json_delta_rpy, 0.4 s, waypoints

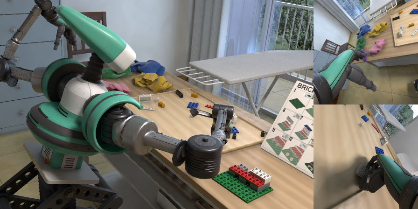R 539 -202 14, 0 1 -100, 73 69 0, 16, tips 17 24 107, 17 67 108, 6 43 68, -9 40 61, -21 40 55. L 196 471 289, -2 0 -100, -90 -43 2, 96, tips 15 12 123, 21 -106 124, 4 -106 125, -13 -107 122, -28 -104 102. Base. Camera -385 -1132 719, 52 76 -39, 84 -55 5

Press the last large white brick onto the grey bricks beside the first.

{"right": {"position": {"x": -0.5, "y": -0.4, "z": 18.3}, "grip": 0.01, "thumb": {"thumb_x": 0.3, "thumb_y": 5.4, "thumb_z": -2.0}, "index": {"index_x": 1.0, "index_y": -8.7, "index_z": -3.5}, "middle": {"middle_x": 0.0, "middle_y": 0.0, "middle_z": -4.0}, "ring": {"ring_x": 0.0, "ring_y": 1.0, "ring_z": -4.0}, "little": {"little_x": -0.1, "little_y": 1.1, "little_z": -2.7}}, "left": {"position": {"x": -0.2, "y": -0.1, "z": 0.1}}}
